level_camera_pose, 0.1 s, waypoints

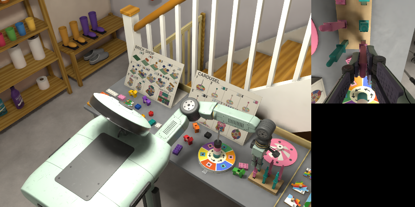R 411 1313 974, 0 100 0, -64 0 -77, 11. Base. Camera 1448, -4 67 74, 100 6 0
R603828493500600500436500423011 B500500500

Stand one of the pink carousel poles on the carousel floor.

R598818501500600500447500415000
